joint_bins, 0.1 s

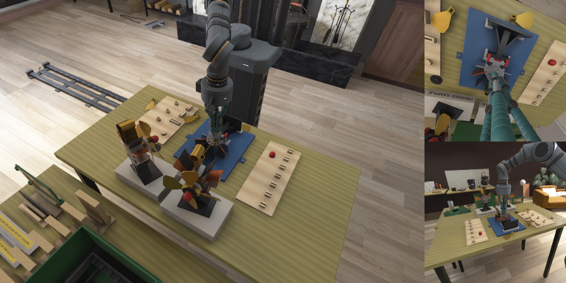R joints 8 -38 41 73 -23 79 128, 599 199 109, 0 -1 -100, -87 49 -1, 6. Torso joints 711. Base. Camera 1177 529 745, -59 -35 -73, -52 85 1

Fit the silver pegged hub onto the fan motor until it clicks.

129 126 128 130 129 125 129 1 128 128 128 128
